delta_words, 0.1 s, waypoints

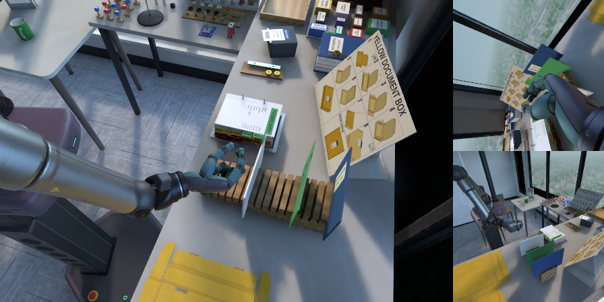R 8 575 369, 51 -8 86, 81 37 -45, 9, tips 15 35 125, 23 59 125, 6 59 125, -10 40 66, -21 39 59. Base. Camera 882, -1 84 54, 100 2 0

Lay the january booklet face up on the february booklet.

R left 1 down 25 near 45 tipnear 8 ccw 4 tipright 6 close 1t500501500i500501500m500500500r500501500l500500500 B500501500
